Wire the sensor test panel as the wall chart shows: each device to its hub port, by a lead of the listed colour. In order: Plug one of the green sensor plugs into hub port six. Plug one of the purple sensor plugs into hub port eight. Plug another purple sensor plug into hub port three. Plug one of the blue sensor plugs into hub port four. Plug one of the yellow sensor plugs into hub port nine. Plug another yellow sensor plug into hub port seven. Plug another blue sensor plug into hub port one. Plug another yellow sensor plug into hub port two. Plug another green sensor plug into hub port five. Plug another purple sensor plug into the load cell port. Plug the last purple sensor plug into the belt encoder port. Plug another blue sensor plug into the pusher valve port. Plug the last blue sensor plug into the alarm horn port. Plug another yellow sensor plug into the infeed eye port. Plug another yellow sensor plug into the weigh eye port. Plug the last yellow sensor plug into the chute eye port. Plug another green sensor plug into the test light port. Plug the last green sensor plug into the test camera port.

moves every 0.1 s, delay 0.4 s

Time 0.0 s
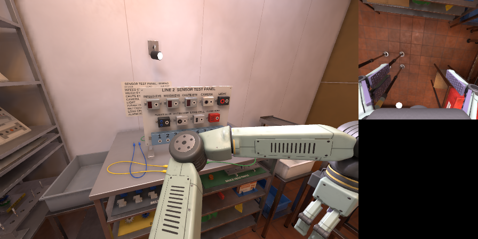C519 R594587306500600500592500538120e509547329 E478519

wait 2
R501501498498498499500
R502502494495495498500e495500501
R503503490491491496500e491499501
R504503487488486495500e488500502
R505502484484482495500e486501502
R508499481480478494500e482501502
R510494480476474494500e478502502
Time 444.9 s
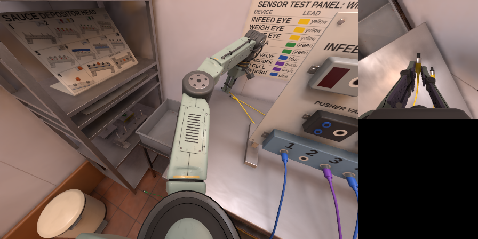C545 R572590409490598515582500558013e516550338 E510545

hold
hold
hold
hold
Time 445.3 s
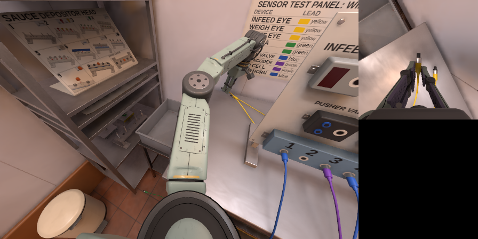C545 R572590409490598515582500558013e516550338 E510545

hold
hold
hold
hold
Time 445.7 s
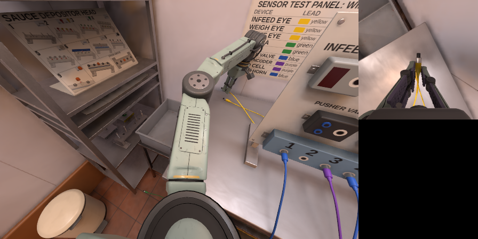C545 R572590409490598515582500558013e516550338 E510545

hold
hold
hold
hold
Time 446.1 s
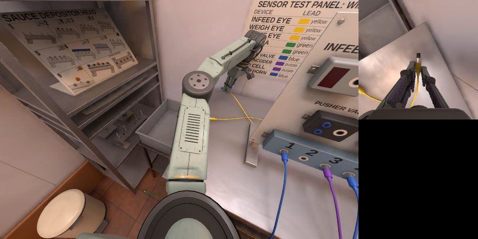C545 R572590409490598515582500558013e516550338 E510545

hold
hold
hold
hold
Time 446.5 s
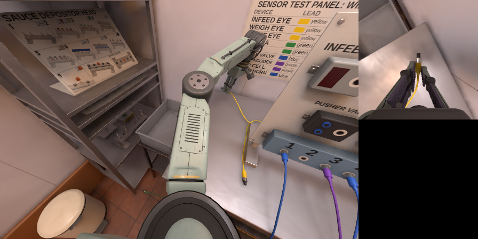C545 R572590409490598515582500558013e516550338 E510545

hold
hold
hold
hold
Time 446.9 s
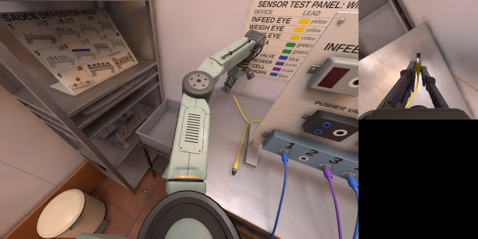C545 R572590409490598515582500558013e516550338 E510545

hold
hold
hold
hold
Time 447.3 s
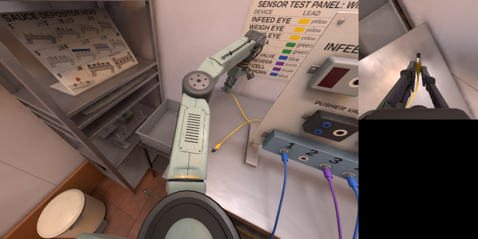C545 R572590409490598515582500558013e516550338 E510545

hold
hold
hold
hold
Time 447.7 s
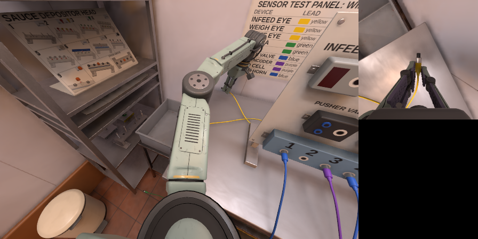C545 R572590409490598515582500558013e516550338 E510545

hold
hold
hold
hold
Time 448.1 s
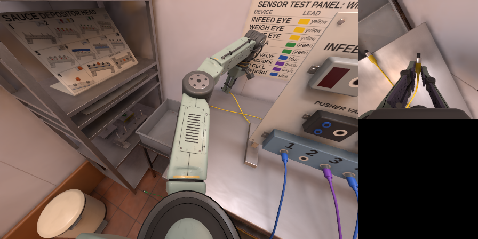C545 R572590409490598515582500558013e516550338 E510545

hold
hold
hold
hold
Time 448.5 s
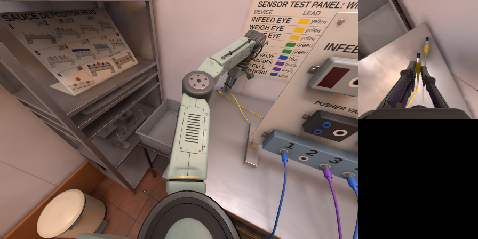C545 R572590409490598515582500558013e516550338 E510545

hold
hold
hold
hold
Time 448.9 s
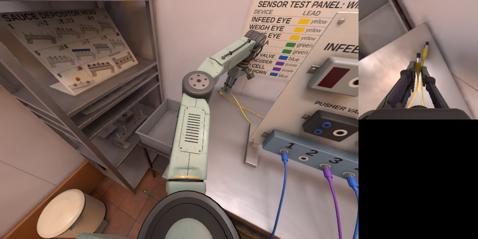C545 R572590409490598515582500558013e516550338 E510545

R501491502506501498500e488491499
R502478504512502497500e477483495
R501460504521502495500e464476493
R501448503527503493500e457482494
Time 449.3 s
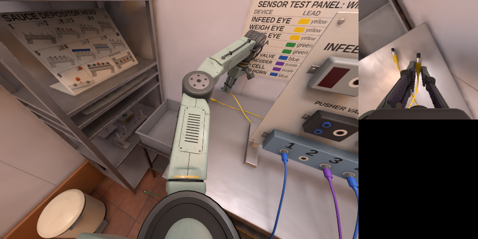C545 R572590409490598515582500558013e516550338 E510545

R501438501530504493500e457493496
R499436498529504494500e466502498
R497434495528503494500e472503498
R495435490525502495500e478502498
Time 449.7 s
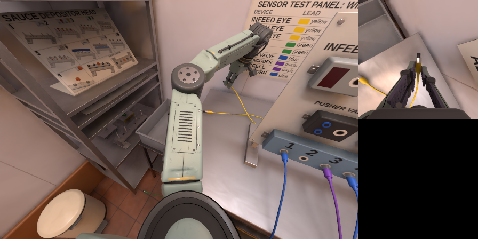C545 R573579410495593536583484554013e508544337 E510545

R493436484521501496500e483497496
R491440479517501498500e485488492
R488443473514501500500e486486490
R486445466511502501500e489489492
